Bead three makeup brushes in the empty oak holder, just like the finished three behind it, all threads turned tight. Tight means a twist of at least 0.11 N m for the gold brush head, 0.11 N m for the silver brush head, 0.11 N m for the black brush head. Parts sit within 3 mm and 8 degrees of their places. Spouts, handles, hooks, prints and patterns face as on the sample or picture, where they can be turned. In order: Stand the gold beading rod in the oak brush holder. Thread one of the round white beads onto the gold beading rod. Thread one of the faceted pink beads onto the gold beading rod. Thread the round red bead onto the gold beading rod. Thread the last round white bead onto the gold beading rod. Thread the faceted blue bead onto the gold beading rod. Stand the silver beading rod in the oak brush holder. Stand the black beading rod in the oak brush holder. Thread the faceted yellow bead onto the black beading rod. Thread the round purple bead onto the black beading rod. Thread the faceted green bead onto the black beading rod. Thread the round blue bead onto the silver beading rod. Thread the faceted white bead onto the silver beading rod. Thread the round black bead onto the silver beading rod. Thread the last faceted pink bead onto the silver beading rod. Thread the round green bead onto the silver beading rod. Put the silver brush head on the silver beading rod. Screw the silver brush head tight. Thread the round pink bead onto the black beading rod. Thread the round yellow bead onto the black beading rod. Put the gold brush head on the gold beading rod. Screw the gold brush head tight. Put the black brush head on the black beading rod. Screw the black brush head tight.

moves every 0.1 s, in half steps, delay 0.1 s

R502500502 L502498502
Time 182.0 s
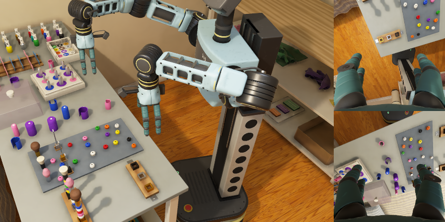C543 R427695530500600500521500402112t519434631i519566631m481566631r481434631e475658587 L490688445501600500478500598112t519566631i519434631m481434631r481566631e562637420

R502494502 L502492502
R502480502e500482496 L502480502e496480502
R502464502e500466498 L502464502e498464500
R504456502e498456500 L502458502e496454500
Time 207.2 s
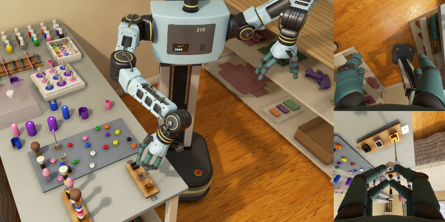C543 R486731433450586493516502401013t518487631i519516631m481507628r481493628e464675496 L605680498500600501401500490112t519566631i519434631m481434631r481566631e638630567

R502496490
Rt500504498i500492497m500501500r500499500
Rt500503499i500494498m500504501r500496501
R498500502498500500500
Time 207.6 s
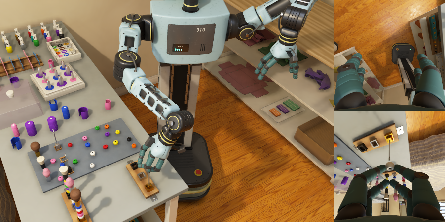C543 R487730430451587491519501402014t518486631i519516631m481508629r481492629e468675496 L605680498500600501401500490112t519566631i519434631m481434631r481566631e639630567

hold
hold
R496512504
R496526504
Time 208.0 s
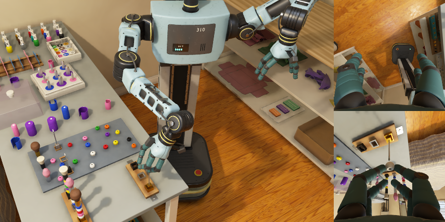C543 R487730430451586491519500402014t518486631i519516631m481511629r481489629e468675496 L605680498500600501401500490112t519566631i519434631m481434631r481566631e639630567

R496544504
R498556504
R498574504e518532500
R498588504
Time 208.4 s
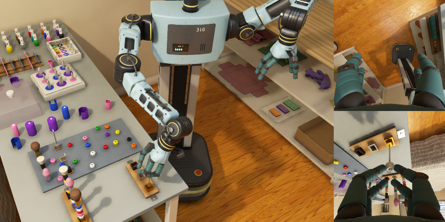C543 R487739430451586491519500402014t518486631i519516631m481511629r481489629e468678496 L605680498500600501401500490112t519566631i519434631m481434631r481566631e639630567

R498582502
R500564504t500503499i500495498m500499500r500501500
R498538504t500501500i500498500m500499500r500501500
R498518504t500499500i500501500m500501500r500499500
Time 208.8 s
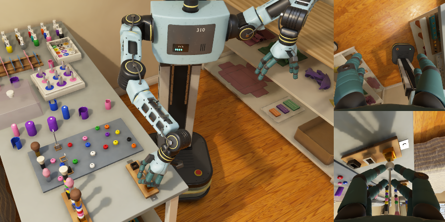C543 R487752430450586491519500402015t518486631i519517631m481511629r481489629e472685497 L605680498500600501401500490112t519566631i519434631m481434631r481566631e638630567

Rt500497500i500503500m500504500r500496500
Rt500495499i500505499m500506500r500494500
Rt500494500i500505500m500508501r500492501
Ri500502500m500507501r500493501
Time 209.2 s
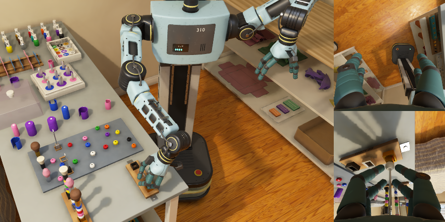C543 R487754430451586491519500402022t518482631i519520631m481515629r481485629e472686497 L605680498500600501401500490112t519566631i519434631m481434631r481566631e638630567

R498498502m500505501r500495501
Rm500503501r500497501
R502496502m500502501r500498501
R516486506
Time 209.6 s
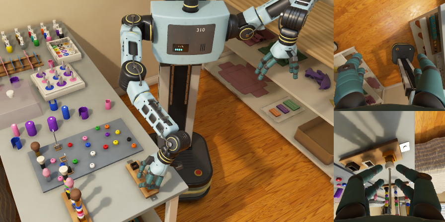C543 R487754430451586491519500402027t518478631i519522631m481520631r481480631e472686497 L605680498500600501401500490112t519566631i519434631m481434631r481566631e638630567

R536472511
R560454516
R577440520
R579434532500502500500
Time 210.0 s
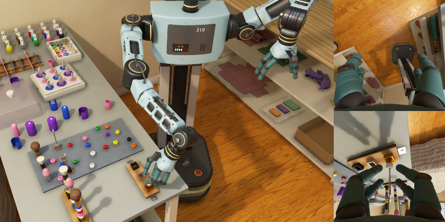C543 R494748432451587490519500402027t518478631i519521631m481521631r481479631e475684497 L604680498500600501401500490112t519566631i519434631m481434631r481566631e638630567

R563436544500506500500
R508460558500514500500e462476493
R448488567502520500500e412484492
R406510571502524500500e380490499
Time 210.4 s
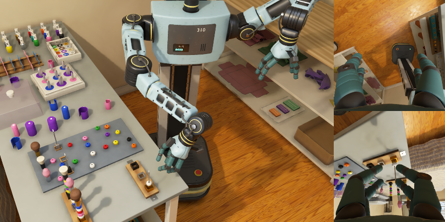C543 R503739439450586492514499401027t518478631i519521631m481521631r481479631e477679497 L605680498499600501401499490112t519566631i519434631m481434631r481566631e638630567

R390520571502524500500
R388522569502524500500
R390526569502524500500
R390524569502524500500
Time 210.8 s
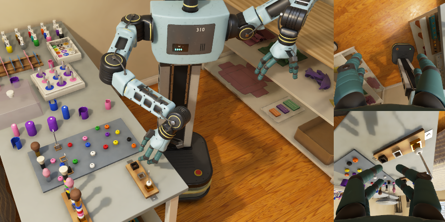C543 R484742451450586499501499400027t518478631i519521631m481521631r481479631e455678498 L604680498499600501401500490112t519566631i519434631m481434631r481566631e639630567

R390524569502524500500
R390524569502524500500
R390526569502524500500e411502552
R390524569502524500500e412498560
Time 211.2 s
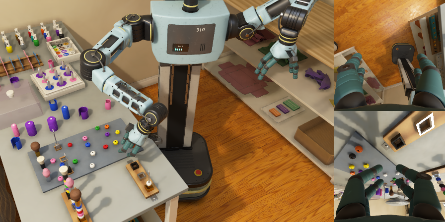C543 R465746463450587506487500401027t518478631i519521631m481521631r481479631e436680505 L604680498499600501401499490112t519566631i519434631m481434631r481566631e639630567

R390524569502524500500e418498564
R390524569502524500500
R390524567502524500500
R392524567502522500500
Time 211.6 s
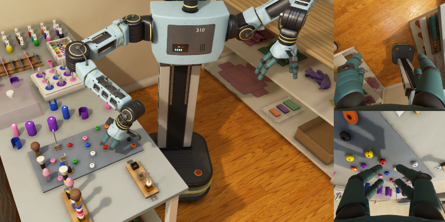C543 R446751475452587514473500404027t518478631i519521631m481521631r481479631e421680517 L604680498499600501401500490112t519566631i519434631m481434631r481566631e638630567

R394524567502522502500
R398522565500522502500
R404520561500520502500
R423514550500516500500
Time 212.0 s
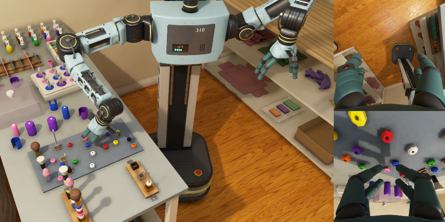C543 R427755487454587520460500408027t518478631i519521631m481521631r481479631e410680531 L604680498500600501401500490112t519566631i519434631m481434631r481566631e638630567

R443512536500512500500
R469506521
R488502510
hold
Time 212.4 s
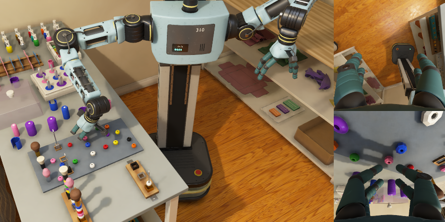C543 R418757493456587523454500411027t518478631i519521631m481521631r481479631e405680541 L604680498500600501401500490112t519566631i519434631m481434631r481566631e638630567

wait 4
R502498502
R504498502
hold
hold
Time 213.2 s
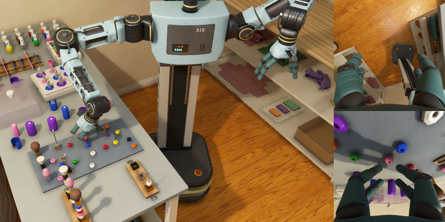C543 R417757493456587523454500411027t518478631i519521631m481521631r481479631e405680541 L604680498500600501401500490112t519566631i519434631m481434631r481566631e638630567

hold
R500508502
R502518502
R502524502
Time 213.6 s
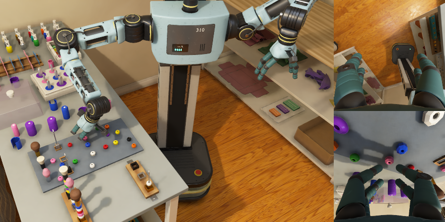C543 R418758493456587523454500411027t518478631i519521631m481521631r481479631e405680541 L604680498500600501401500490112t519566631i519434631m481434631r481566631e638630567

R502524502t500505500i500495500m500495500r500505500
R500518500
Rt500505500i500495500m500495500r500505500
R500502502t500501500i500498500m500498500r500502500
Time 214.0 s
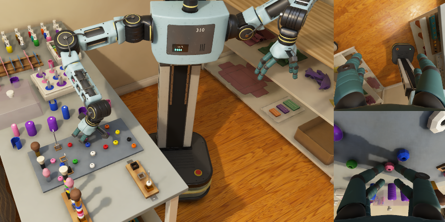C543 R418762493456586523454500411019t518483631i519518631m481517631r481483631e406681539 L604680498500600501401500490112t519566631i519434631m481434631r481566631e638630567

Rt500504498i500494498m500494498r500506498
Rt500507497i500489496m500490496r500510496
Rt500505498i500491497m500493497r500507497
Rt500502500i500495499m500499500r500501500
